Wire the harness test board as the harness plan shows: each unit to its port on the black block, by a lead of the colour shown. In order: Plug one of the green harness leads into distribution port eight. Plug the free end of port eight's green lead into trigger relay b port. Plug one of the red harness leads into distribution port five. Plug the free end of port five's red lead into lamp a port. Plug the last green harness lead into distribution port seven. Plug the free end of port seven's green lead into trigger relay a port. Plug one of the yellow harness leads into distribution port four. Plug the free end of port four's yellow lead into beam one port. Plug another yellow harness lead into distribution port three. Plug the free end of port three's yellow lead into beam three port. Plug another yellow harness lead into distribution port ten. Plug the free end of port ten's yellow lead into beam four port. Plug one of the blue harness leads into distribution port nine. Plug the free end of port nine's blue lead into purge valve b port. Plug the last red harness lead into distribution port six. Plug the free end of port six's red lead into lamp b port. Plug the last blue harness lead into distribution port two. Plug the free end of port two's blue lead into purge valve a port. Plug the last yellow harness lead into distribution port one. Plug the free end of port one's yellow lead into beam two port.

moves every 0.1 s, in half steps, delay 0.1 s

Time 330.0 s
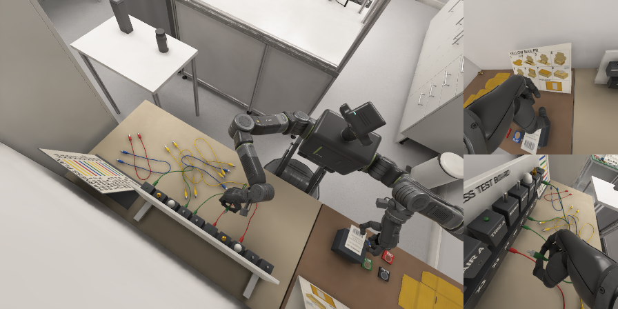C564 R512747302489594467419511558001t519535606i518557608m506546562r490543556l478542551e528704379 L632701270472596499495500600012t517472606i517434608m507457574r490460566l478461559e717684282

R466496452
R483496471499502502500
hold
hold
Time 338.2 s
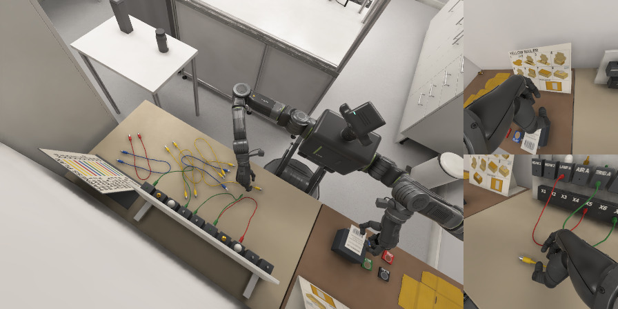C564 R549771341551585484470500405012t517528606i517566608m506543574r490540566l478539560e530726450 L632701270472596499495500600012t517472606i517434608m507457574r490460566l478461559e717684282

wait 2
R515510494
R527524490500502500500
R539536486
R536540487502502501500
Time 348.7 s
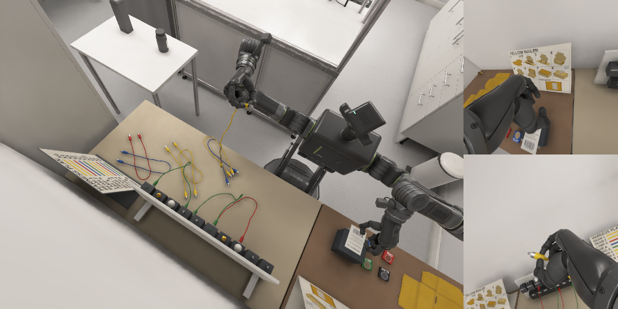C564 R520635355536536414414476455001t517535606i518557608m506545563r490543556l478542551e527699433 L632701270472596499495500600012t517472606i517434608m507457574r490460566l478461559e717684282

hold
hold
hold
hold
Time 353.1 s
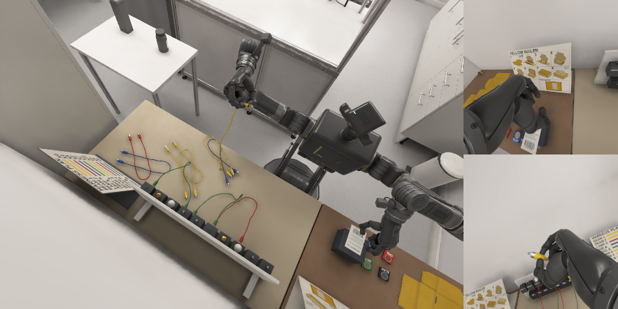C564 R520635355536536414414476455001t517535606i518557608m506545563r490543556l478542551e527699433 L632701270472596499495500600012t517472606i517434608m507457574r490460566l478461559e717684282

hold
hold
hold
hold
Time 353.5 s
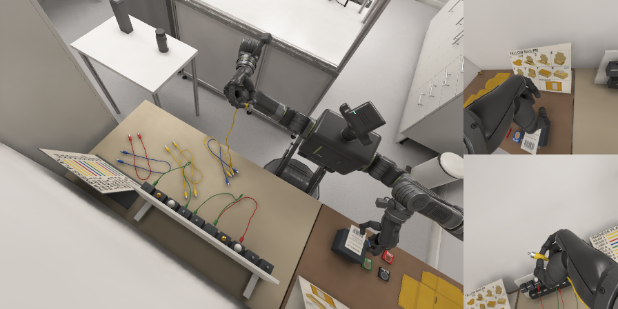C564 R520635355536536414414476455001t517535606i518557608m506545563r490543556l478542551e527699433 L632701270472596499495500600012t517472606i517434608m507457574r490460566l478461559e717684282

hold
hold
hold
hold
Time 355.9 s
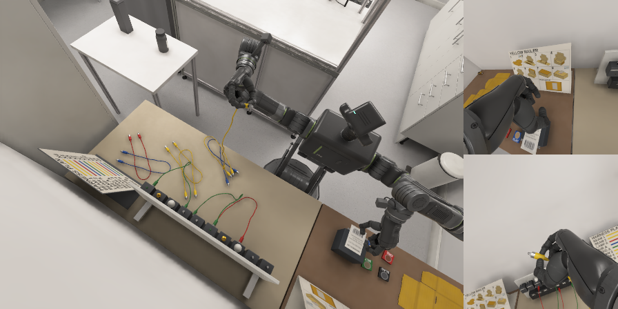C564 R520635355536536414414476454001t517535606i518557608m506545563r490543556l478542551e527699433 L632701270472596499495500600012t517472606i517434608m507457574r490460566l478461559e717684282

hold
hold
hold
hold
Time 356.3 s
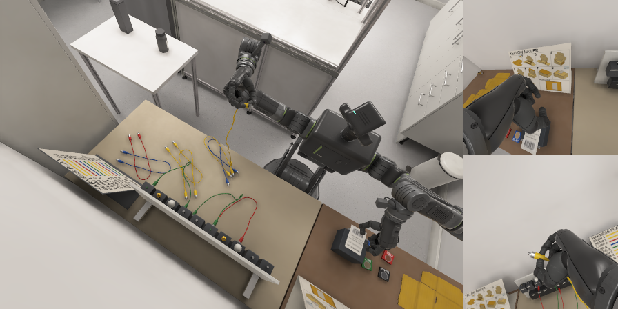C564 R520635355536536414414476455001t517535606i518557608m506545563r490543556l478542551e527699433 L632701270472596499495500600012t517472606i517434608m507457574r490460566l478461559e717684282

hold
hold
hold
hold
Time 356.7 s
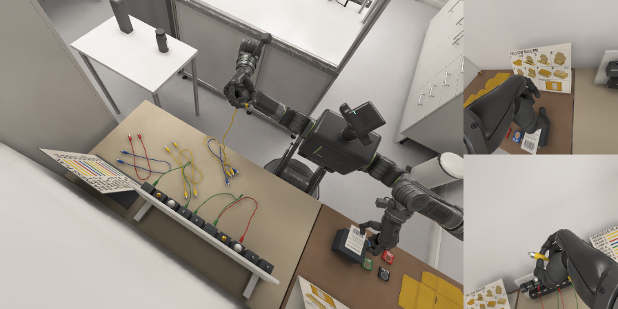C564 R520635355536536414414476455001t517535606i518557608m506545563r490543556l478542551e527699433 L632701270472596499495500600012t517472606i517434608m507457574r490460566l478461559e717684282

hold
hold
hold
hold
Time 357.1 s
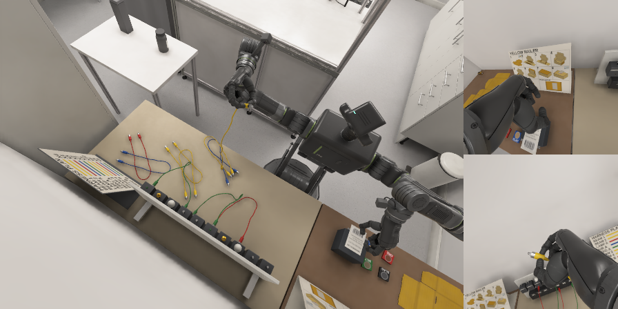C564 R520635355536536414414476455001t517535606i518557608m506545563r490543556l478542551e527699433 L632701270472596499495500600012t517472606i517434608m507457574r490460566l478461559e717684282

hold
hold
hold
hold
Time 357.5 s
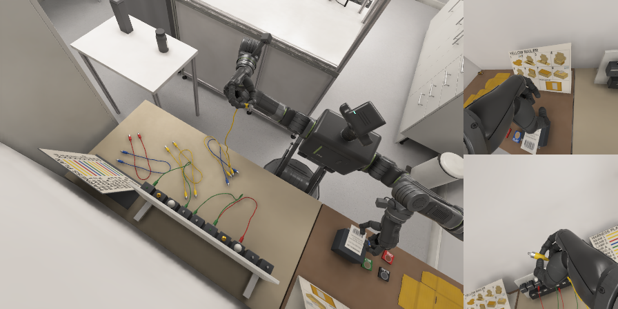C564 R520635355536536414414476455001t517535606i518557608m506545563r490543556l478542551e527699433 L632701270472596499495500600012t517472606i517434608m507457574r490460566l478461559e717684282

hold
hold
hold
hold
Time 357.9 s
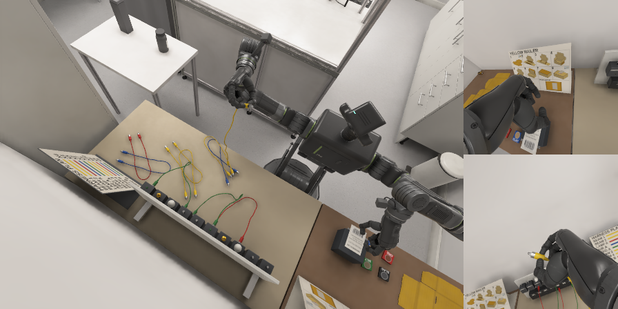C564 R520635355536536414414476455001t517535606i518557608m506545563r490543556l478542551e527699433 L632701270472596499495500600012t517472606i517434608m507457574r490460566l478461559e717684282

hold
hold
hold
hold
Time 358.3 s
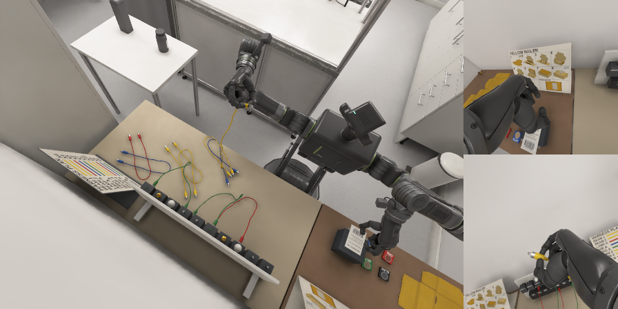C564 R520635355536536414414476455001t517535606i518557608m506545563r490543556l478542551e527699433 L632701270472596499495500600012t517472606i517434608m507457574r490460566l478461559e717684282

hold
hold
hold
hold
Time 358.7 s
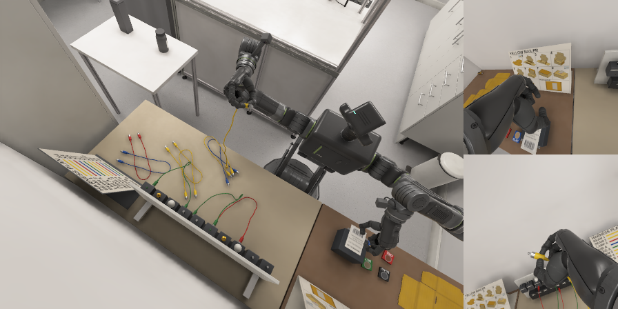C564 R520635355536536414414476455001t517535606i518557608m506545563r490543556l478542551e527699433 L632701270472596499495500600012t517472606i517434608m507457574r490460566l478461559e717684282

hold
hold
hold
hold
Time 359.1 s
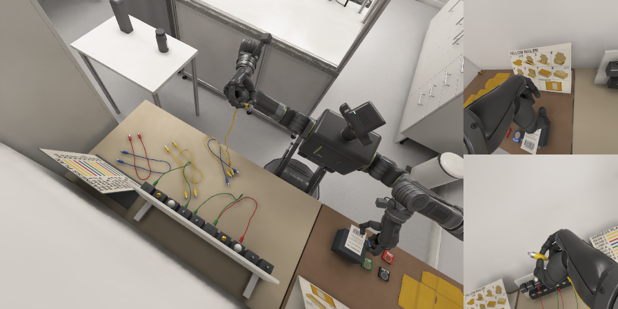C564 R520635355536536414414476455001t517535606i518557608m506545563r490543556l478542551e527699433 L632701270472596499495500600012t517472606i517434608m507457574r490460566l478461559e717684282

hold
hold
hold
hold
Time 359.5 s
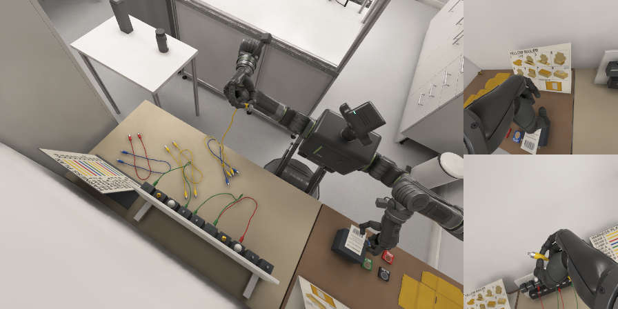C564 R520635355536536414414476455001t517535606i518557608m506545563r490543556l478542551e527699433 L632701270472596499495500600012t517472606i517434608m507457574r490460566l478461559e717684282

hold
hold
hold
hold
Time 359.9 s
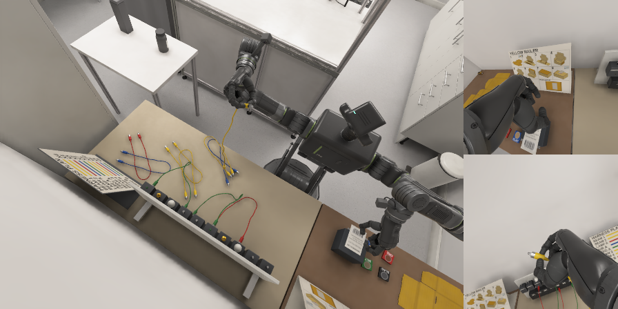C564 R520635355536536414414476455001t517535606i518557608m506545563r490543556l478542551e527699433 L632701270472596499495500600012t517472606i517434608m507457574r490460566l478461559e717684282

hold
hold
hold
hold
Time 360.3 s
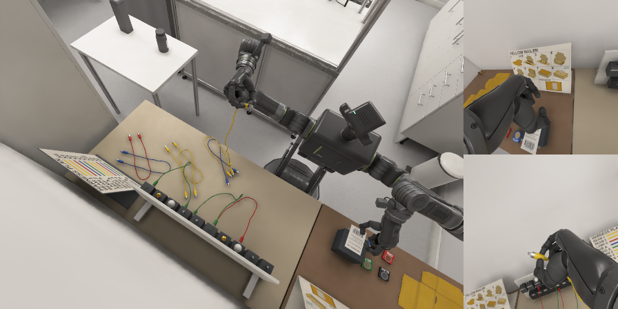C564 R520635355536536414414476455001t517535606i518557608m506545563r490543556l478542551e527699433 L632701270472596499495500600012t517472606i517434608m507457574r490460566l478461559e717684282

hold
hold
hold
hold
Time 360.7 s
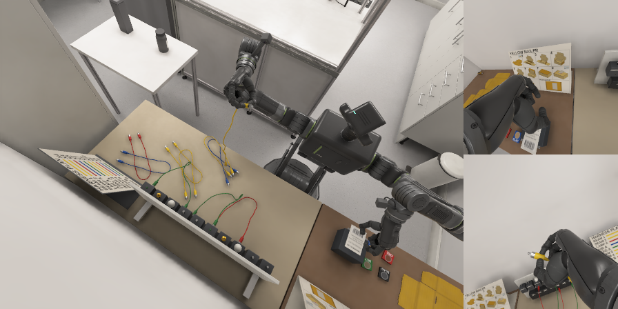C564 R520635355536536414414476455001t517535606i518557608m506545563r490543556l478542551e527699433 L632701270472596499495500600012t517472606i517434608m507457574r490460566l478461559e717684282

hold
hold
hold
hold
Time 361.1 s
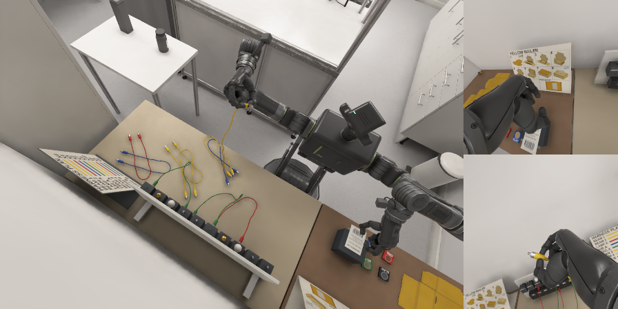C564 R520635355536536414414476455001t517535606i518557608m506545563r490543556l478542551e527699433 L632701270472596499495500600012t517472606i517434608m507457574r490460566l478461559e717684282

hold
hold
hold
hold
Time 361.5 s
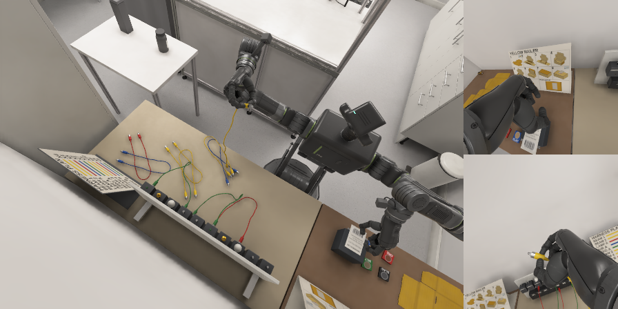C564 R520635355536536414414476455001t517535606i518557608m506545563r490543556l478542551e527699433 L632701270472596499495500600012t517472606i517434608m507457574r490460566l478461559e717684282

hold
hold
hold
hold
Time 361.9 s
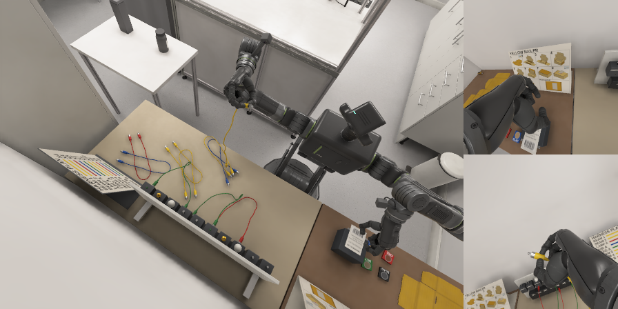C564 R520635355536536414414476455001t517535606i518557608m506545563r490543556l478542551e527699433 L632701270472596499495500600012t517472606i517434608m507457574r490460566l478461559e717684282

hold
hold
hold
hold
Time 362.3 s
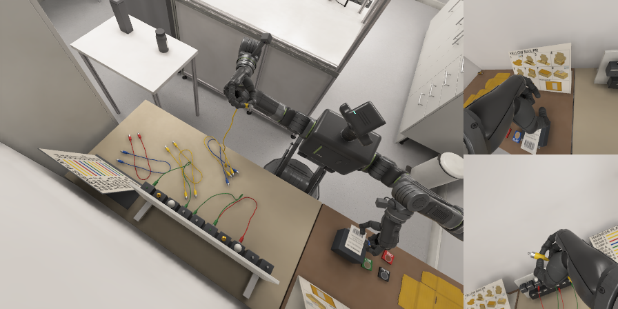C564 R520635355536536414414476455001t517535606i518557608m506545563r490543556l478542551e527699433 L632701270472596499495500600012t517472606i517434608m507457574r490460566l478461559e717684282

R517494487
R531490472501500498500
R543490460501500496500
R543490460
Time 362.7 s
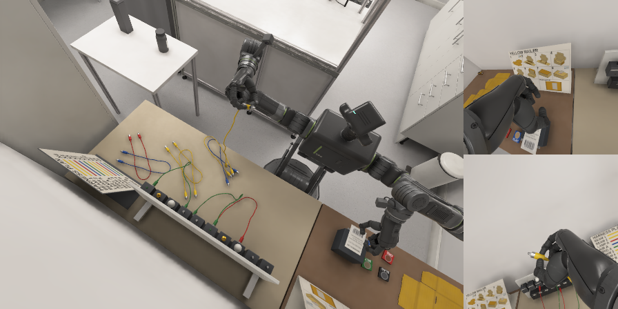C564 R523634352536536414414476454001t517535606i518557608m506545563r490543556l478542551e527697430 L632701270472596499495500600012t517472606i517434608m507457574r490460566l478461559e717684282

R543492462503500497500
R540490463503500497500e505478485
R547490457504500495500
R553490451
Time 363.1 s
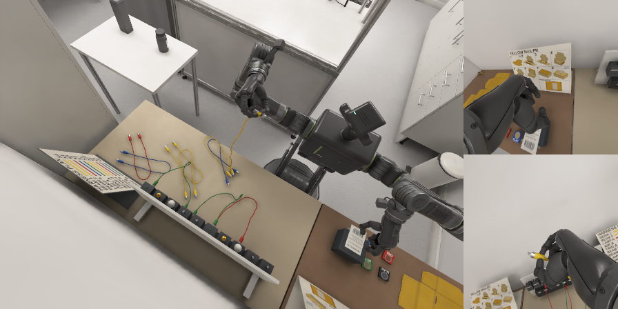C564 R531633344537537414414479454001t517535606i518557608m506545563r490543556l478542551e528692427 L632701270472596499495500600012t517472606i517434608m507457574r490460566l478461559e717684282

R566492438502500494500
R573492428503500492500
R579492424504500493500
R580494422504500493500e519454451
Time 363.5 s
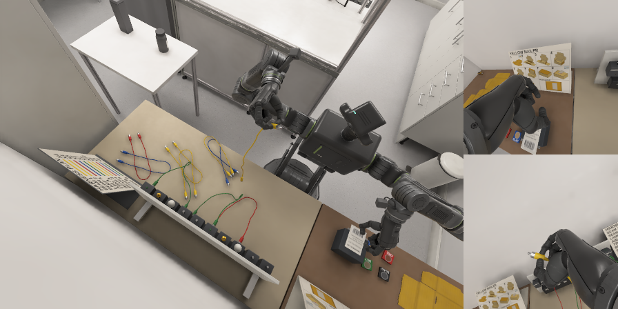C564 R543632332538537415413484454001t517535606i518557608m506545563r490543556l478542551e530686419 L632701270472596499495500600012t517472606i517434608m507457574r490460566l478461559e717684282

R579496424503500492500e523456453
R578496427503500492500
R578498427503500492500
R579498425504498493500
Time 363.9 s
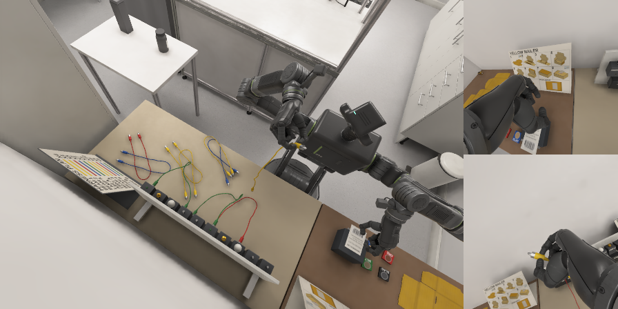C564 R557631317540537416412489453001t517535606i518557608m506545563r490543556l478542551e534677409 L632701269472596499495500600012t517472606i517434608m507457574r490460566l478461559e717684282

R579504424504498493500
R576506427504500495500i504482487
R563506441502500494500
R550504454
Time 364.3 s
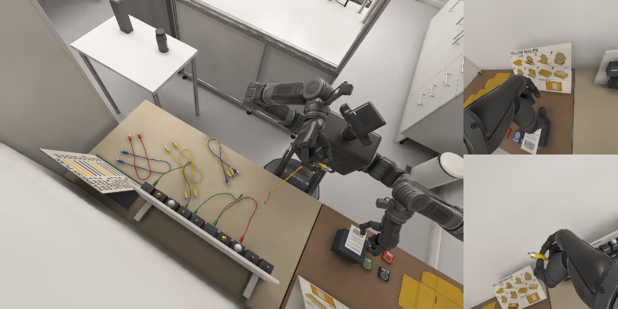C564 R572632303542538417412494453001t517535606i519557608m506545563r490543556l478542551e540671398 L632701269472596499495500600012t517472606i517434608m507457574r490460566l478461559e717684282

R540504463501500496500
R537504466501500496500e524482474
R537504466501500496500
R537504466501500496500
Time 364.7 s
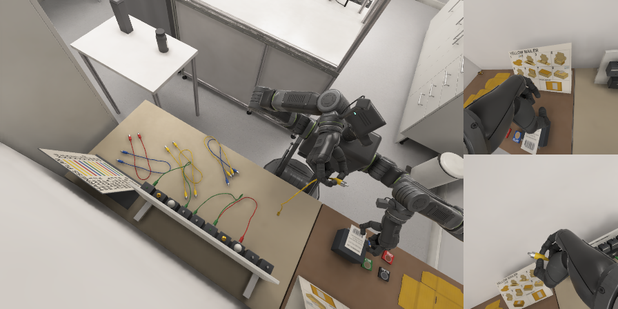C564 R580634295543538418412497453001t517535606i519557608m506545563r490543556l478542551e545668392 L632701269472596499495500600012t517472606i517434608m507457574r490460566l478461559e717684282

R534504469
R523508476501502496500
R495524496504506499500
R468544514506510500500
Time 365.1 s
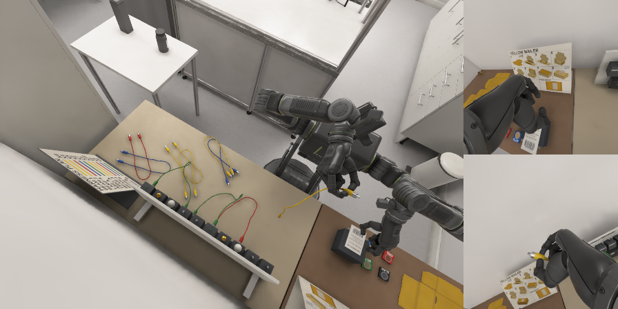C564 R585635289543538418412500453001t517535606i519557608m506545563r490543556l478542551e547667388 L632701269472596499495500600012t517472606i517434608m507457574r490460566l478461559e717684282

R449560527508512501500
R444566527510514501500
R444566527512514502500
R447566526512514502500
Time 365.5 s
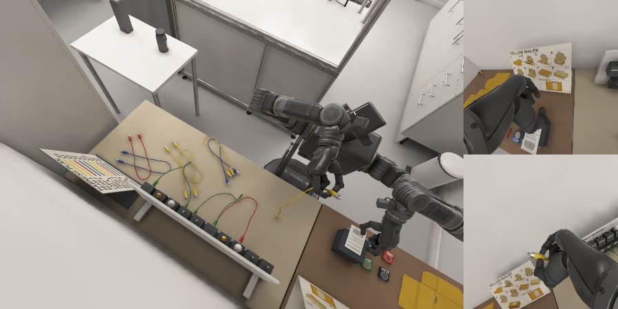C564 R576647293536543417408501461001t517535606i519557608m506545563r490543556l478542551e541672394 L632701269472596499495500600012t517472606i517434608m507457574r490460566l478461559e717684282

R449568527512516502500
R449570527512516502500
R448574529513518500500e476524532
R445578530515520501500e478524533
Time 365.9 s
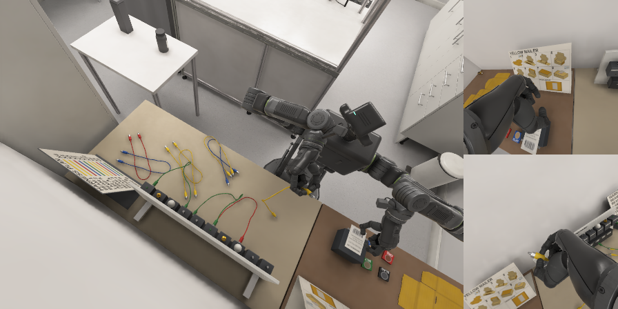C564 R565660297527549417405503470001t517535606i519557608m506545563r490543556l478542551e535677400 L632701269472596499495500600012t517472606i517434608m507457574r490460566l478461559e717684282

R444588534517524500500e479524531
R443594536519524500500e481526525
R443598531520526498500
R440602526520528496500
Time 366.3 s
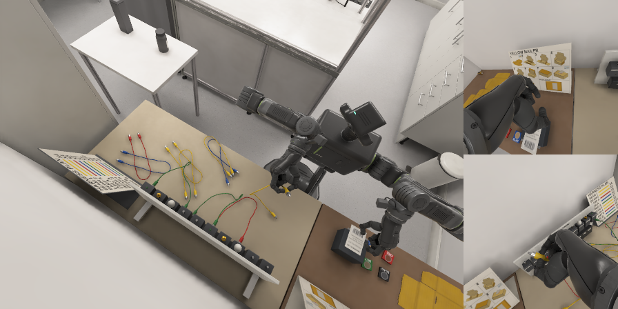C564 R554678303515558420401506485001t517535606i519557608m506545563r490543556l478542551e531682405 L632701269472596499495500600012t517472606i517434608m507457574r490460566l478461559e717684282

R441604518520530496500
R444604510523530495500
R445604500523530495500
R445606494522530493500e495516473
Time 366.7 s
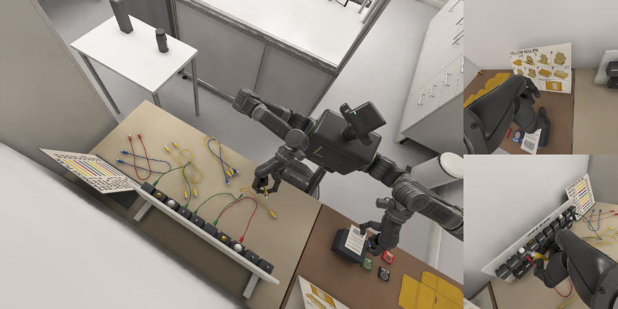C564 R542698306502568427401509505001t517535606i519557608m506545563r490543556l478542551e528688404 L632701269472596499495500600012t517472606i517434608m507457574r490460566l478461559e717684282

R450608491522532493500
R455610495520532490500
R468614502520532490500
R477616507518532489500
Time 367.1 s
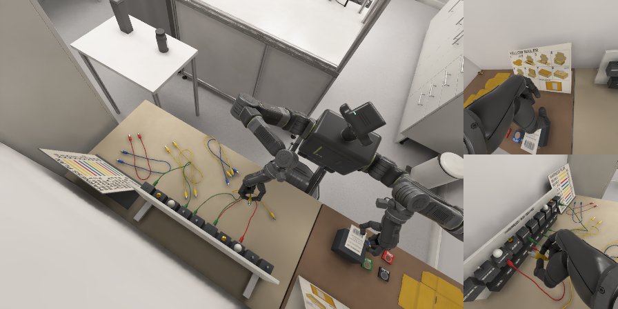C564 R532720305493578437405513527001t517535606i519557608m506545563r490543556l478542551e527692398 L632701269472596499495500600012t517472606i517434608m507457574r490460566l478461559e717684282

R488618511518530489500e495528460
R492618510517528489500e497528459
R489620501514524490500
R482616483511520491500
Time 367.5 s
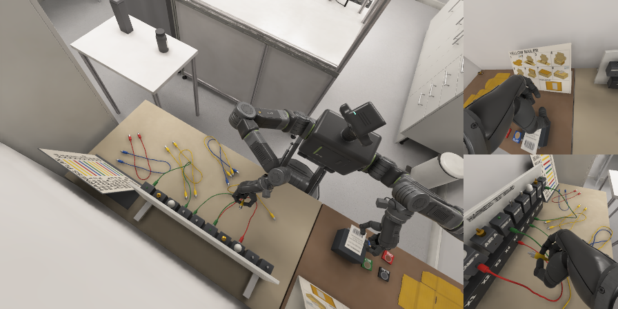C564 R529743307487585449413515546001t517535606i519557608m506545563r490543556l478542551e526698390 L632701269472596499495500600012t517472606i517434608m507457574r490460566l478461559e717684282

R471606461
R465594441503506497500
R457578428t503519488i504481487
R454560425
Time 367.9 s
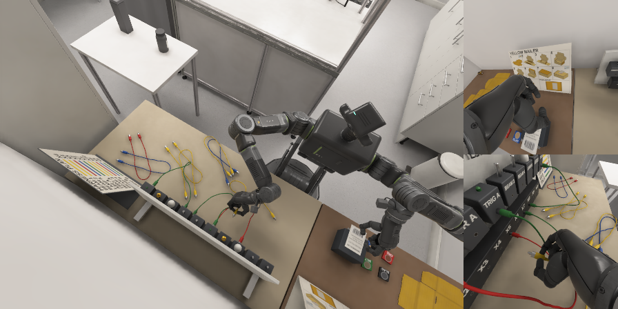C564 R523764299487588454417516554001t517535606i519557608m506545563r490543556l478542551e527706379 L632701269472596499495500600012t517472606i517434608m507457574r490460566l478461559e717684282

R458534433500500500500
R467514448
R483500471
R492498487
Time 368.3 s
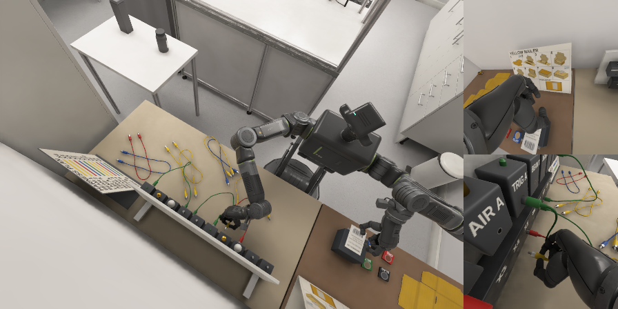C564 R516771287487588455417515554001t518535606i519557608m506545563r490543556l478542551e530710370 L632701269472596499495500600012t517472606i517434608m507457574r490460566l478461559e717684282

hold
hold
hold
hold
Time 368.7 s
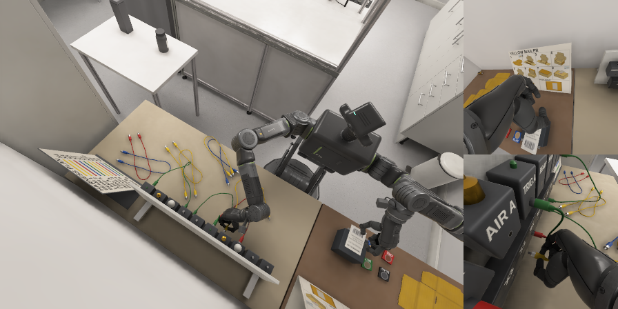C564 R515771286487588454417516554001t518535606i519557608m506545563r490543556l478542551e530710370 L632701269472596499495500600012t517472606i517434608m507457574r490460566l478461559e717684282

hold
hold
R499496504
hold
hold
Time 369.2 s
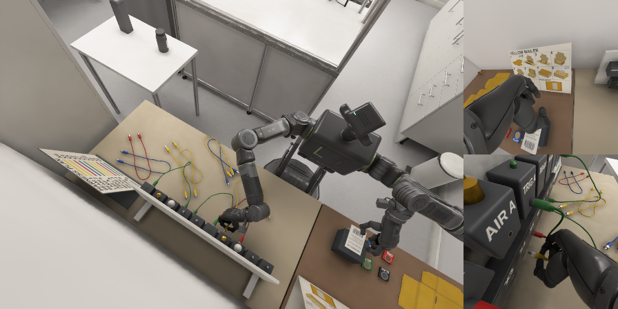C564 R515771286487588454417516554001t518535606i519557608m506545563r490543556l478542551e530710370 L632701269472596499495500600012t517472606i517434608m507457574r490460566l478461559e717684282

hold
R497498497503498497500
R494500492506498496500
R491500489506498496500
R492500487
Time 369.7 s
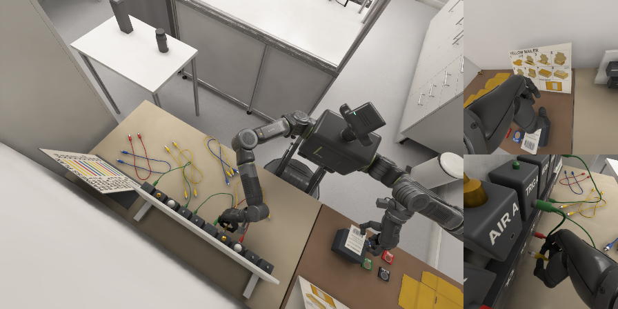C564 R514771285489589456417516554001t518535606i519557608m506545563r490543556l478542551e531711369 L632701269472596499495500600012t517472606i517434608m507457574r490460566l478461559e717684282

R491496489
R495494490
R496494492
hold
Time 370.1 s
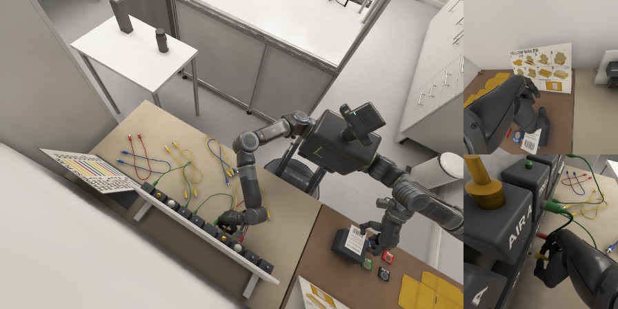C564 R513771283489590457417516554001t517535606i518557608m506545563r490543556l478542551e532711367 L632701270472596499495500600012t517472606i517434608m507457574r490460566l478461559e717684282

R497496497
hold
hold
hold
